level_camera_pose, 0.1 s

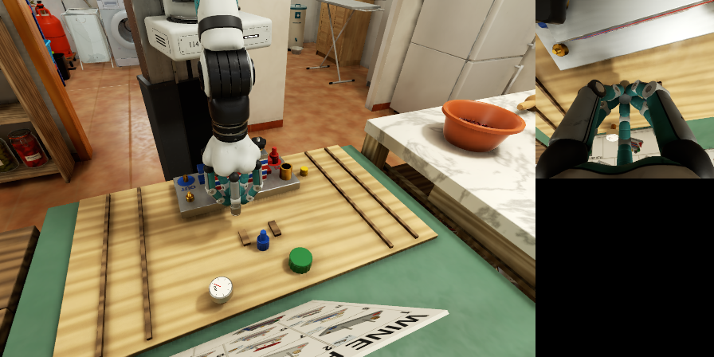R -58 389 416, 0 100 0, 71 0 -71, 16, tips 0 -16 146, 15 -5 147, 9 13 146, -10 13 146, -15 -5 147. Base. Camera 481, 2 63 78, 100 -3 0
R486597354500600500571500429016t500500500i500500500m500500500r500500500l500500500 B500500500

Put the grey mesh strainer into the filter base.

R492591362500600500574500432001t500515491i478508485m488482487r513482486l521507486
